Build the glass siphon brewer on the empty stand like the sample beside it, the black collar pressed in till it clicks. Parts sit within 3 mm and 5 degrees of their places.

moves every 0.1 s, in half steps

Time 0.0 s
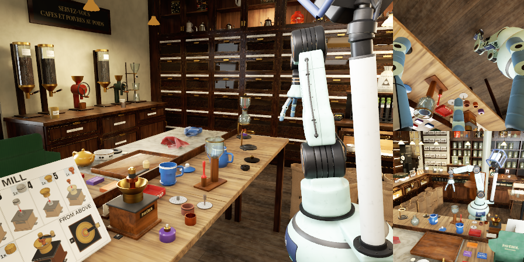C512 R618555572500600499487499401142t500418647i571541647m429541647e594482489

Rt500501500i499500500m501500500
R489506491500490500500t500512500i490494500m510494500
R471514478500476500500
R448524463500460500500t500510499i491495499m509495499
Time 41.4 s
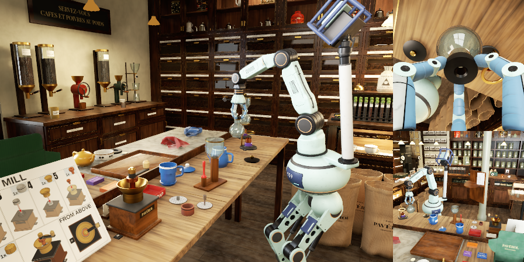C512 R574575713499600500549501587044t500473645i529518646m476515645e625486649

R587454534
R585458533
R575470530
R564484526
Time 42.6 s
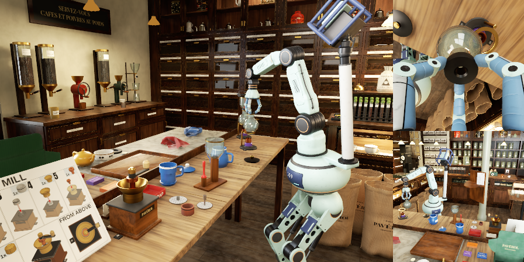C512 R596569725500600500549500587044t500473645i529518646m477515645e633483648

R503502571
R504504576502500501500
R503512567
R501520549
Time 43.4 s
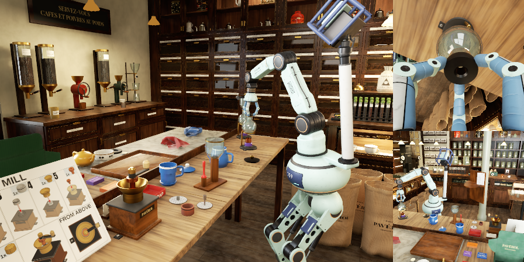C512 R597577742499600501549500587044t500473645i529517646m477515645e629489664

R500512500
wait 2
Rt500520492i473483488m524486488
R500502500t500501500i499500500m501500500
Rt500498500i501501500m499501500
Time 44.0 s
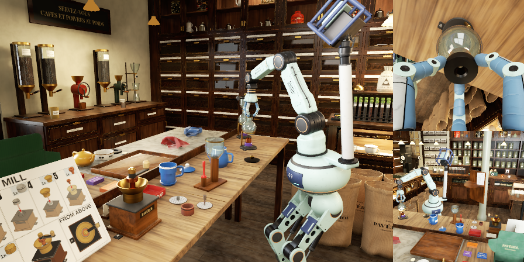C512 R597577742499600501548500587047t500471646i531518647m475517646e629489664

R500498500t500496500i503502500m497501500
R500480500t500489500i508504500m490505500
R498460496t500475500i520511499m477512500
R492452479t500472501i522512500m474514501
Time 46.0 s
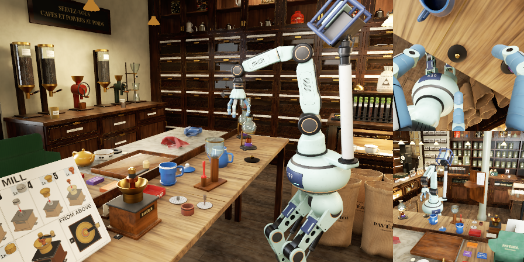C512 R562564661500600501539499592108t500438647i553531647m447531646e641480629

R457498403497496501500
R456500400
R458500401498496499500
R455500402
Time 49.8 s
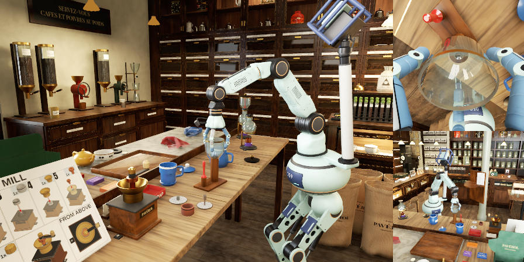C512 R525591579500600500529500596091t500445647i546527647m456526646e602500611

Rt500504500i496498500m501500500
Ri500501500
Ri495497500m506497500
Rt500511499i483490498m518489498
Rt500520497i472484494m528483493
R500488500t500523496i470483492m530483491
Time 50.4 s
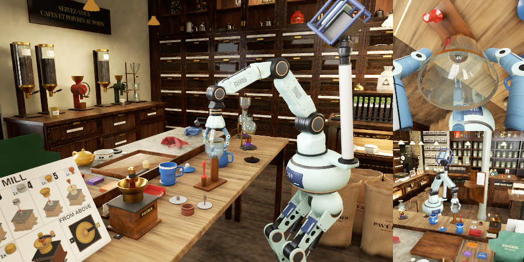C512 R525591579500600500529500596085t500448647i544525647m458524646e602500611

R500466500t500523496
R500438500
R500412500m529484492
R500398500
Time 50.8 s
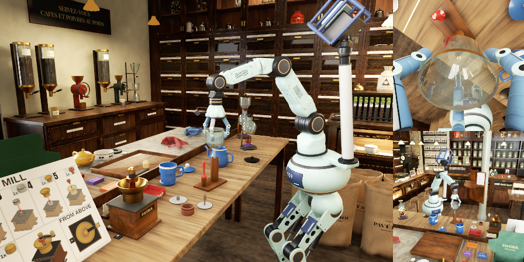C512 R525576579500600500529500596085t500448647i544525647m458524646e604498612

R500400500
R501410505
R507424516
R518440536
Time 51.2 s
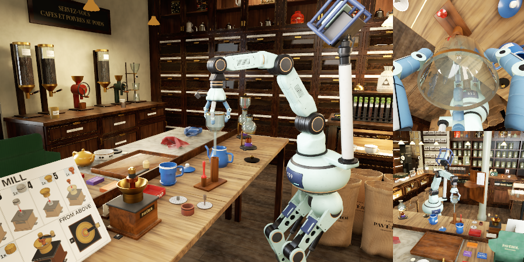C512 R526558581500600500529500596085t500448646i544525647m458524646e607495613

R532450565
R540458586
R546466596
R547474597
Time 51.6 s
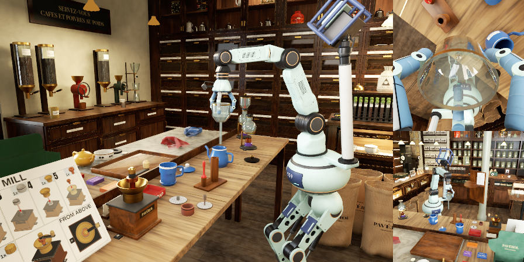C512 R535549600500600499529501596085t500448646i544525647m458524646e618488621

R547478597
R547478597
R547478597
R547480597503498499500
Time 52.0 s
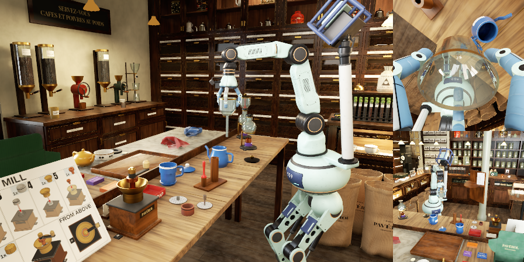C512 R546545621500600499529501596085t500448646i544525647m458524646e631482627

R547480597
R546480596
R546480599
R546480599
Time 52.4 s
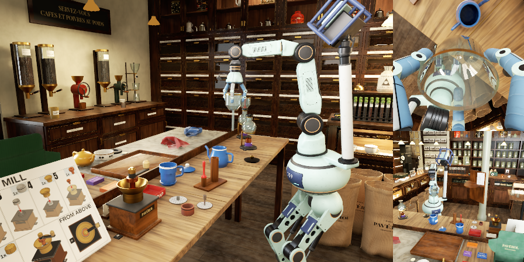C512 R556541642499600499529501596085t500448646i544525647m458524646e641480628

R545480598
R545480598
R545480598
R548480600
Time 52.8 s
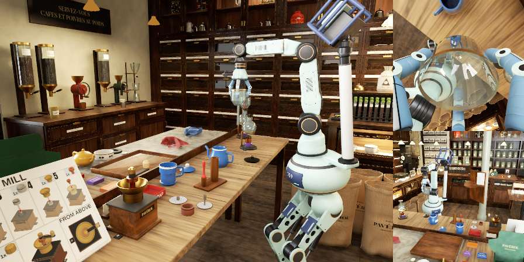C512 R566536663500600499529501596085t500448646i544525647m458524646e645479627

R548478600
R545478601
R545480601i471482492m530485491
R545480601
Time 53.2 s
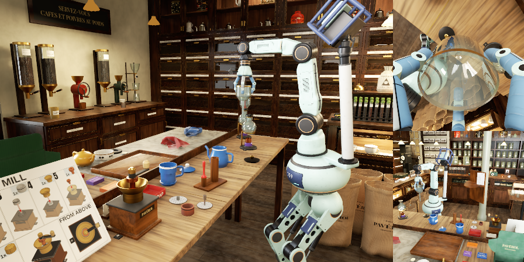C512 R577532684499600499529501596085t500448646i544525647m458524646e643479628

R546480599
R545480601
R547480602504500498500
R547482602
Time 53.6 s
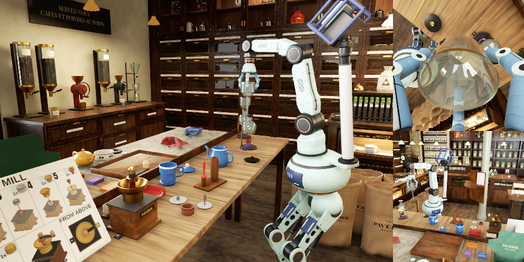C512 R587527705500600499529501596085t500448646i544525647m458525646e638480635

R546482599
R546484599
R547486602
R544494595
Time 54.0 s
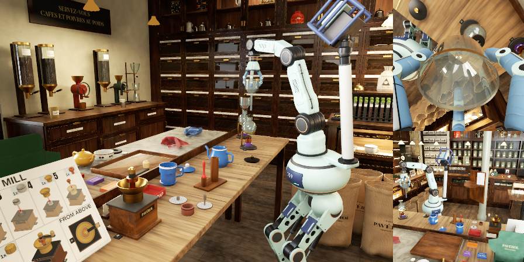C512 R597524727500600499529501596085t500448646i544525647m459525646e634483649

R539504583i470484492m529484492
R529512561
R519522539
R509520519
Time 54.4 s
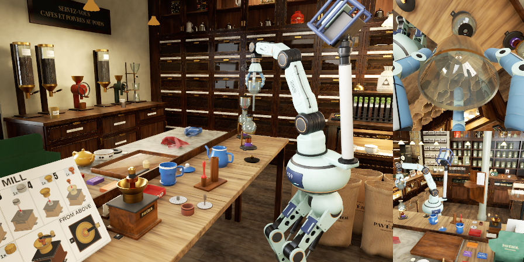C512 R603527738500600499529501596085t500448646i544525647m458524646e634486660

hold
R500502500
hold
hold
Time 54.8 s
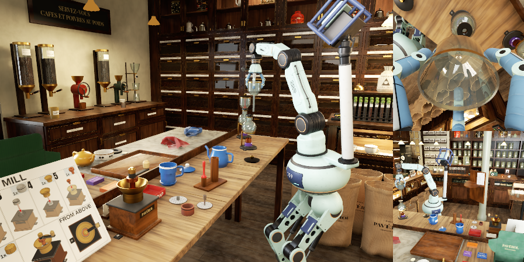C512 R603528739500600500529500596085t500448646i544525647m458524646e634486660

R482502511
R466504519499500502500
R467514520
R481520512499500502500
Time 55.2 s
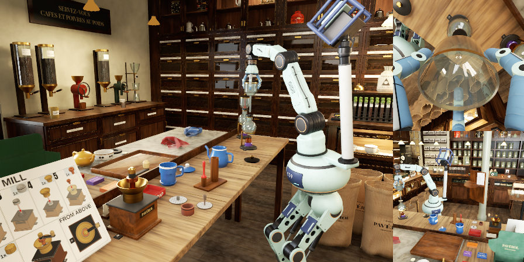C512 R597531742500600499529501596085t500448646i544525647m458524646e631488664

R494520503
R500520500
R500518500
R500516500
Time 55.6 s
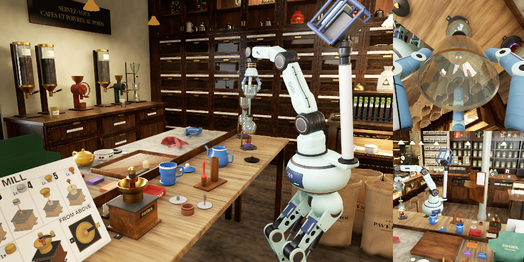C512 R597535742499600499529501596085t500448646i544525647m458524646e631488664

R500510500
hold
hold
hold
R500522500
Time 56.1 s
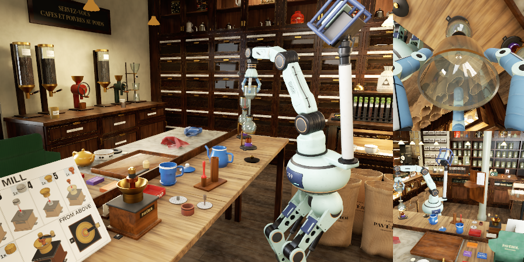C512 R597536742499600499529501596085t500448646i544525647m458524646e631488664

R500546500
R500566500
R500576500
R500576500
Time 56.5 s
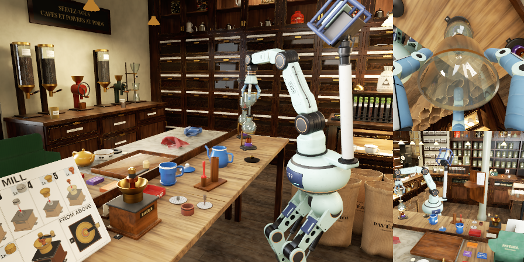C512 R597549742499600499529501596085t500448646i544525647m458524646e631487663

R500570500
R500554500
R500538500
R500520500
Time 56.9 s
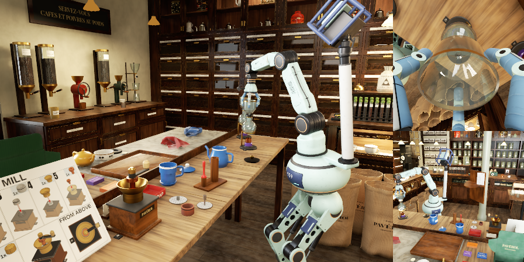C512 R597562743499600499529501596085t500448646i544525647m458524646e630488663

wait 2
Rt500517498i477487495m522487495
R500498500t500506499i492496499m508496499
R500496500t500499500i501500500m499501500
R500492500t500497500i502501500m498502500
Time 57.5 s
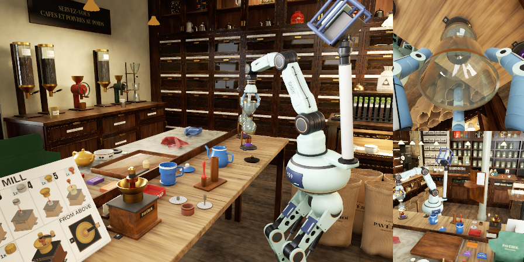C512 R597562743499600499529501596087t500447646i545526647m457525646e630488663

R500478500t500495500i504502500m496502500
R500460500t500491500i508505500m490506500
R500446500t500494500i506504500m491505500
R500444500t500498500i503502500m495503500
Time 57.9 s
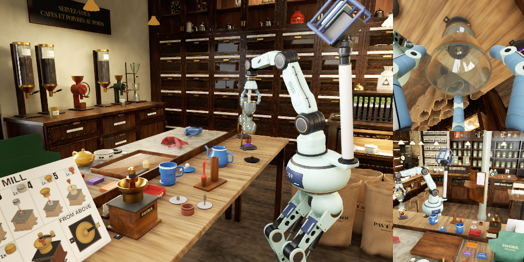C512 R597554743499600499529501596105t500439646i552530647m449530647e630488663

R500452500
R501468498
R501484498
hold
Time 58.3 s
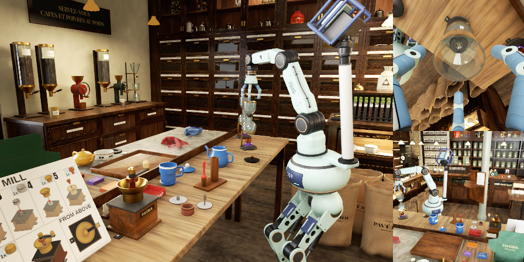C512 R597547742499600499529501596105t500439646i552530647m448531646e631487662

hold
hold
R494486487t500515500i490494500m511494500
R484476468
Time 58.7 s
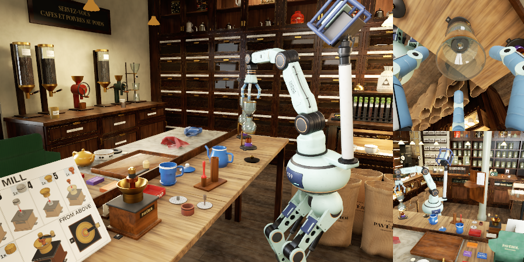C512 R596545741499600499529501596092t500448647i548527647m453528647e631487662

R471482439i490494500m510494500
R460496414t500503500i490494500m510494500
R455508402t500502500i490494500m510494500
R456516400t500511500i490494500m510494500
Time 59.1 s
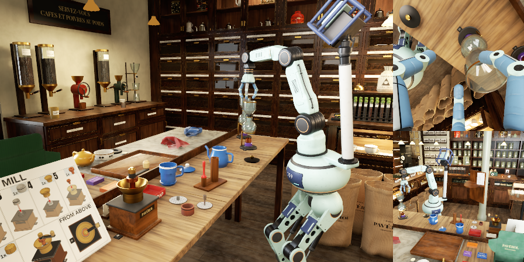C512 R587545722499600500529500596068t500455647i536520647m465521647e632483650

R455522402t500512500i489494500m510494500
R454524404499498502500t500512500i489494500m510494500
R455524402t500512500i490494500m510494500
R455524402498498499500t500507500i495497500m504497500
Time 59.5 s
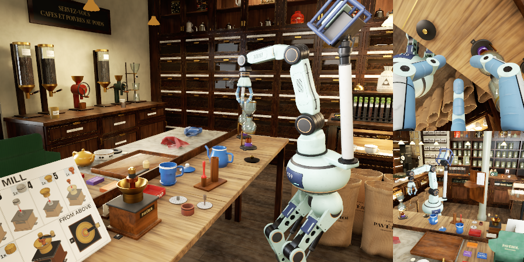C512 R578550701499600500528500596039t500472647i523513647m477514647e636481637

R455524402t500505500i496498500m504498500
R454526401t500503499i495497498m504497498
R455524402t500509497i487493495m513493495
R455524402499498502500t500504499i495497498m505497498
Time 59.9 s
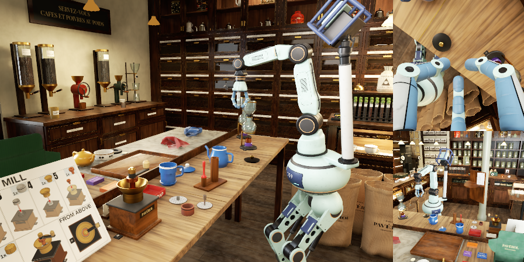C512 R568555680500600500527500596021t500479645i515509644m485509644e639480631

R455524402t500508497i491495496m509495496
R455526402t500496502i507504503m494504503
R454524404497500501500
R453524403t500495502
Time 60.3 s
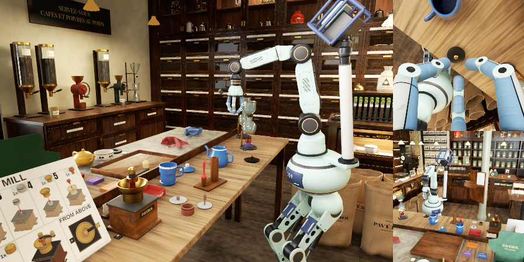C512 R558561659500600501526499596029t500477646i519511646m481511646e639480630

R454526404497498501500
R455526402
R455524402m499500500
R453524403
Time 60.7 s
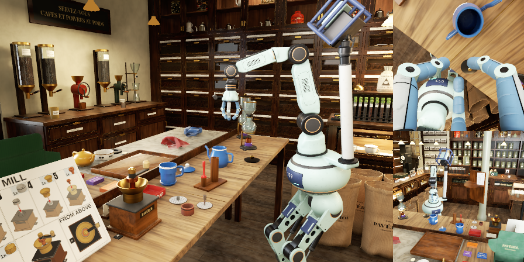C512 R549566638500600500525500597032t500476646i520512647m480512646e634481629

R453526403
R453526403497498501500
R454526404
R454526404
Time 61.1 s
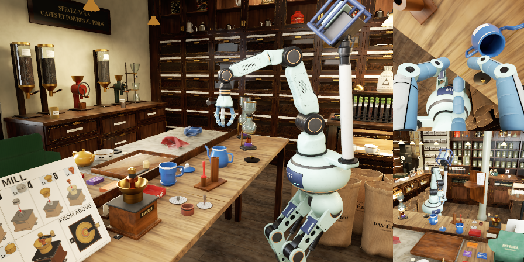C512 R539572616500600500525500597032t500476646i520512647m479512646e623485626

R454524404
R454524404500498500500
R454526404
R454526401
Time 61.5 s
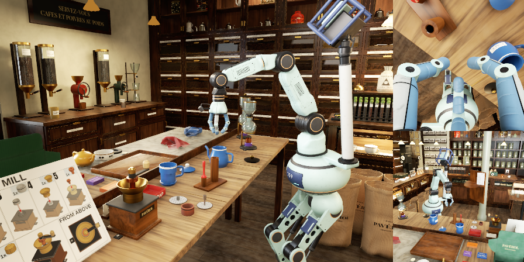C512 R529577595500600501524499597032t500476646i520512647m479512646e611492619

R454526401497500501500
R454528404497498501500
R454532404
R457536408
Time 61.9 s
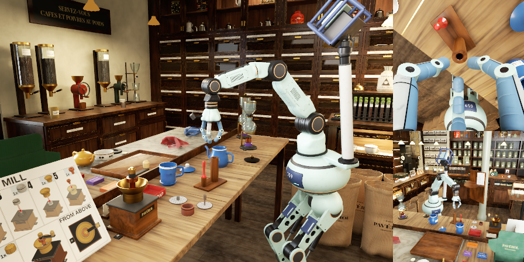C512 R519583574501600500523500597032t500476646i520512647m479512646e599503609

R462540418
R470540436
R480538458
R488532477
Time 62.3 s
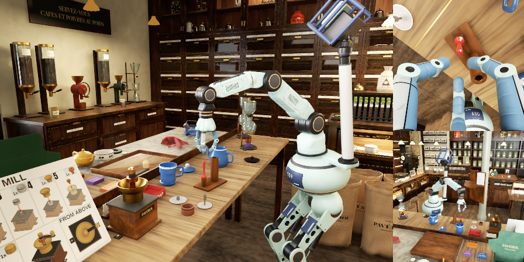C512 R513592562500600500523500597032t500476646i520512647m479512646e591515601

R496518491
R499506497
hold
hold
R497518505
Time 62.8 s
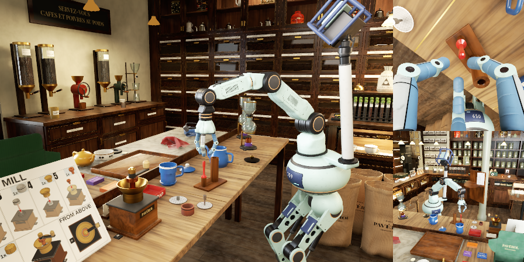C512 R513593561500600500523500597032t500476646i520512647m479512646e590516600

R495534509
R495546509
R497548505
R499542502
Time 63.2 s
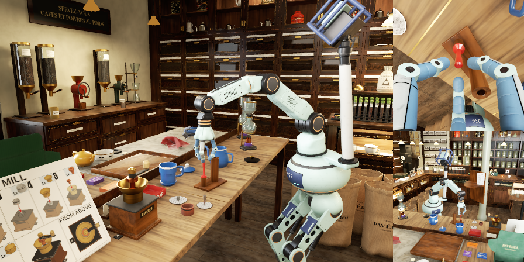C512 R512602563500600500523500597032t500476646i520512647m479512646e588519600

R500528500
R500514500
hold
R500500500
hold
Rt500504500i496497500m504498500
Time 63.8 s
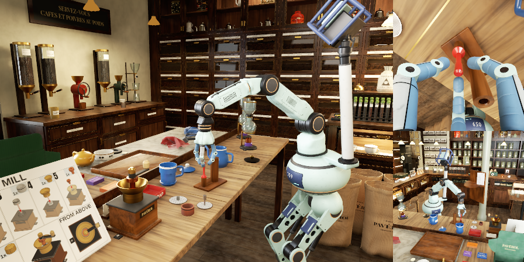C512 R512606563500600500523500597032t500476646i520512647m479512646e587520599

hold
Rt500504500i495497500m504498500
Rt500504500i495497500m504498500
Rt500504500i495498500m504497500
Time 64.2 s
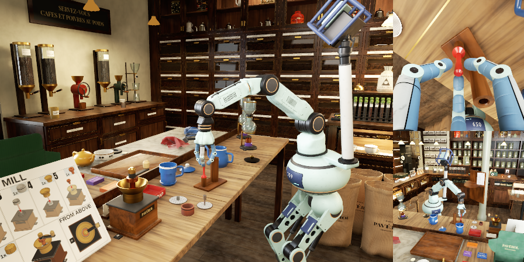C512 R512606563500600500523500597021t500481646i515509647m484510647e587520599

Rt500504500i495497500m504497500
Rt500504500i495497500m504497500
Rt500504500i495497500m504498500
Rt500501500i499499499m505498500
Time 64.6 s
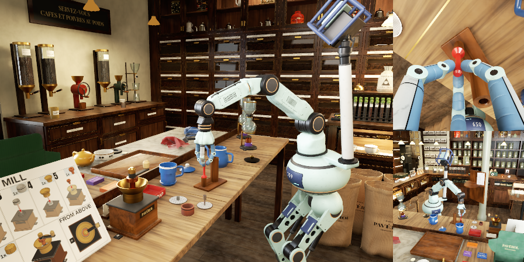C512 R512606563500600500523500597011t500486647i511506648m488507647e587520599

Rt500502499i495497497m503498498
Rt500508496i488493493m510494494
Rt500512494i484491490m513492491
R500496500i485492491
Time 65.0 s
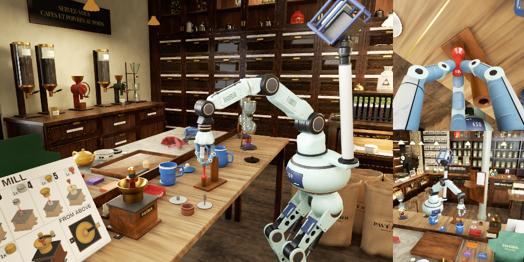C512 R512606563500600500523500597009t500486646i510505647m489506646e587520599

R500476500i486492492m512493493
R500452500
R502422504
R505402507
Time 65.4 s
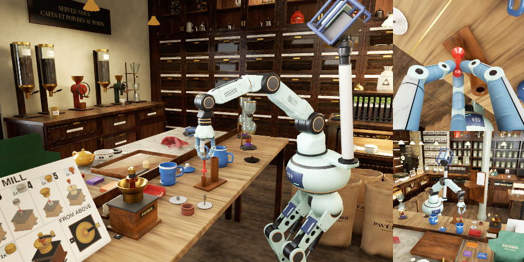C512 R512596563500600500523500597008t500486646i509505647m489506646e589517600

R515396522
R525402540t500512494i485491490m514492491
R535412555t500511494i486491491m513493492
R544424567
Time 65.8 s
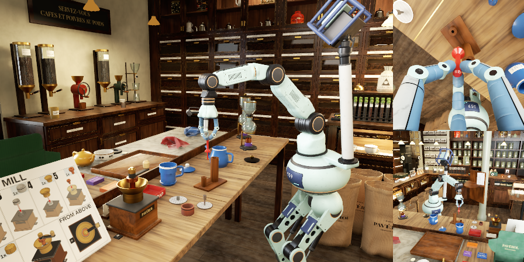C512 R517575571500600500523501597008t500487646i509505647m490506646e597506606

R550438578t500513494i484490490m515492491
R553448584t500514493i482489488m516490489
R554458587t500515492m517490488
R554464590
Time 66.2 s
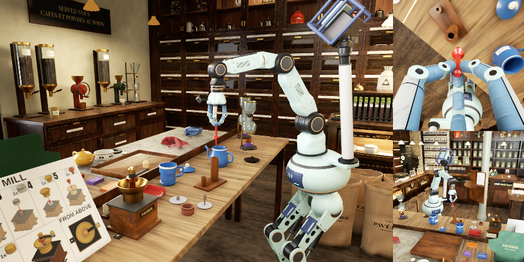C512 R528563588499600499523501597008t500487646i509505647m490506646e611492617

R556466591m517490489
R556466591
R555466592
R554466594
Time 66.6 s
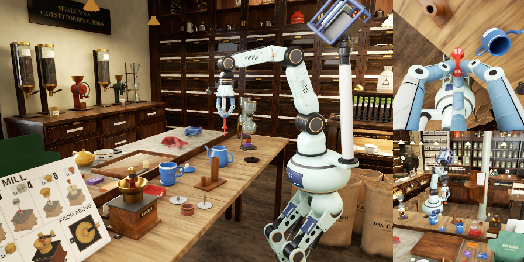C512 R541556608500600499523501597008t500487646i509505647m490506646e626484625

R553468596
R549468594503498499500
R548466595
R547466597
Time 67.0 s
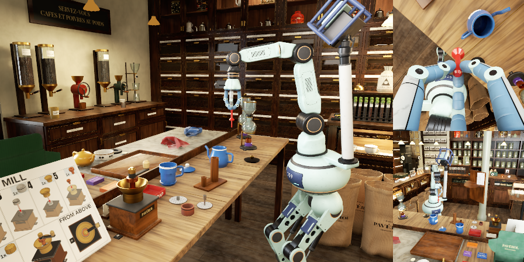C512 R552549628499600499522501598008t500487646i509505647m490506646e639480628

R547468597
R544468595
R544466600
R544466600
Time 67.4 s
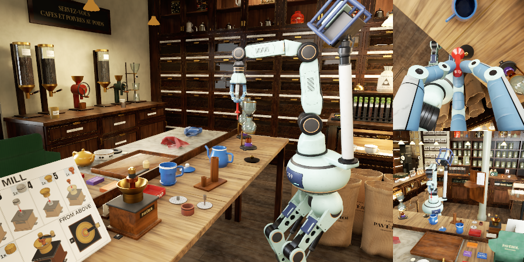C512 R562541649500600499522501597008t500487646i509505647m490506646e646479627

R542466599
R541468600
R540468602
R539466604
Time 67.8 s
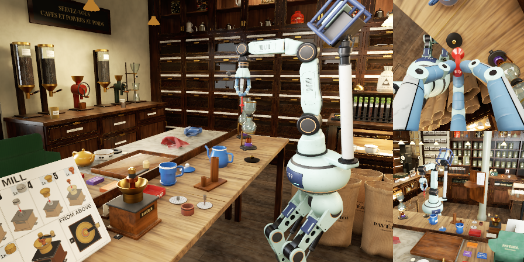C512 R572534670500600499522501597008t500487646i509505647m490506646e646479626

R539466604
R538466606
R535468604503500499500
R535468604
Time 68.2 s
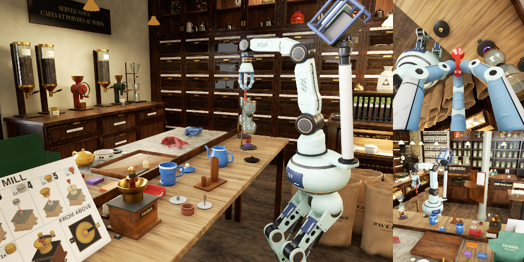C512 R580527692499600499522501597008t500487646i509505647m490506646e640480632

R535468604
R535468604
R535470604
R534472605
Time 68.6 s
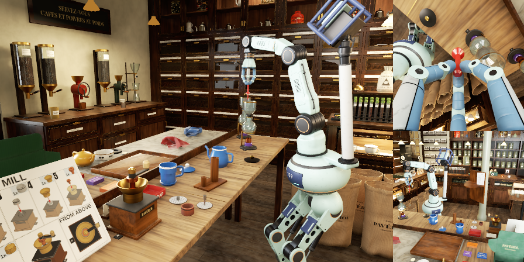C512 R588520714499600499522501597008t500487646i509505647m490506646e634482645

R533478607i482488488m516489490
R534490605
R529514593
R522540573
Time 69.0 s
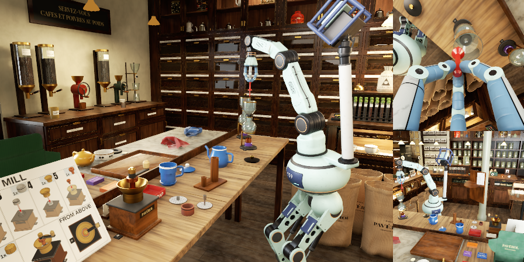C512 R595518736499600499522501597008t500487646i509505647m490505646e630488664

R513568545503500499500
R507590520t500511494i488491492m511493493
R501590503t500512494i486490491m513491492
R500580500t500514493i484489490m515490491
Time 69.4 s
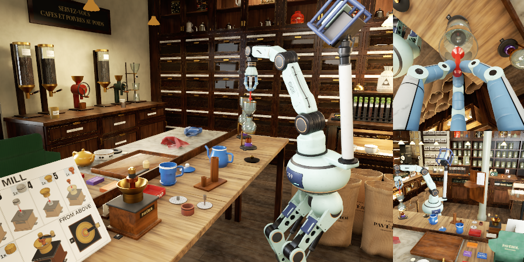C512 R597535743500600500522500597008t500486646i509505647m490505646e631488664

R500560500t500515492i482489488m516489489
R500538500
R501518498t500513493i485490490m514491491
Rt500511494i488492492m511493493
